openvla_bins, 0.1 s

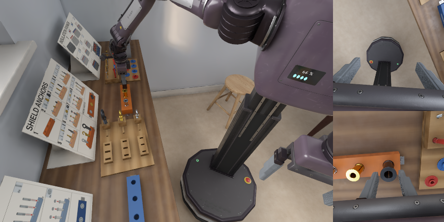R -243 -180 996, -5 67 74, -22 -73 64, 39. L 258 149 347, -5 66 75, -92 -32 23, 110. Base. Camera 730, 5 -66 -75

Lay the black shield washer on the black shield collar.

128 128 128 128 128 128 100 128 128 128 128 128 128 255 128 128 128
